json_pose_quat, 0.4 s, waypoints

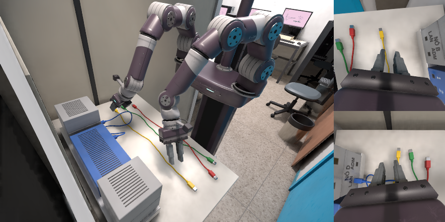R 499 -222 875, 14 -56 -82, -97 -24 -1, 26. L 471 189 877, 19 52 -84, 94 -33 1, 26. Base. Camera 773 397 1377, -57 -54 -61, -74 66 11
{"right": {"position": [0.499, -0.222, 0.875], "rotation": [0.183, 0.751, -0.588, 0.239], "gripper": 0.026}, "left": {"position": [0.471, 0.189, 0.877], "rotation": [0.164, -0.780, -0.556, -0.235], "gripper": 0.026}, "base": [0.000, 0.000, 0.000]}

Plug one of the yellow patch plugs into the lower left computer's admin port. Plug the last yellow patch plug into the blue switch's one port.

{"right": {"position": [0.481, -0.232, 0.871], "rotation": [0.219, 0.647, -0.700, 0.207]}, "left": {"position": [0.466, 0.235, 0.874], "rotation": [0.206, -0.658, -0.698, -0.192]}}
